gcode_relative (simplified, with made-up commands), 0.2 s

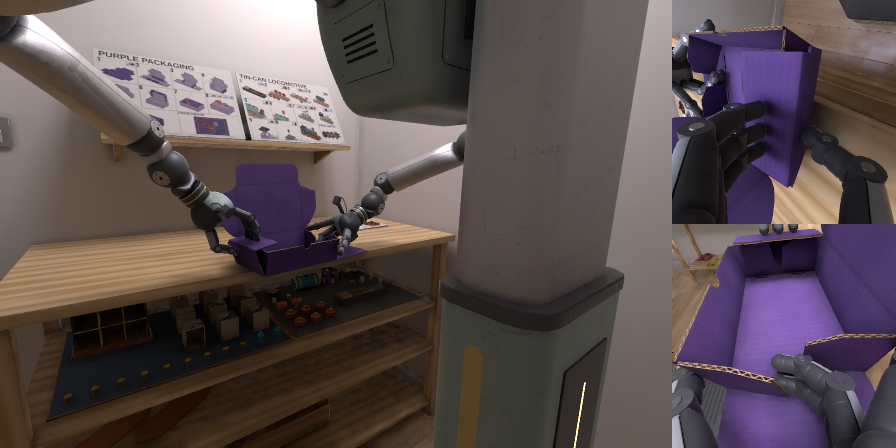R 493 -92 830, -5 89 -45, 100 6 1, 67, tips 0 -89 137, 23 103 128, 0 -4 137, -23 -5 135. L 481 137 872, 6 -66 -75, -8 75 -66, 32, tips 0 26 145, 23 -25 146, 0 -24 146, -23 -25 146. Base. Camera -278 398 1059, 80 -57 -18, -58 -82 1

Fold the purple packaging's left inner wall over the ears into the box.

T1 G91 G1 X0.1 Y-0.3 Z-0.1 A0.0 B0.0 C0.0 S65.7
T2 G91 G1 X1.0 Y-13.6 Z1.7 A5.9 B0.9 C0.0 S32.2
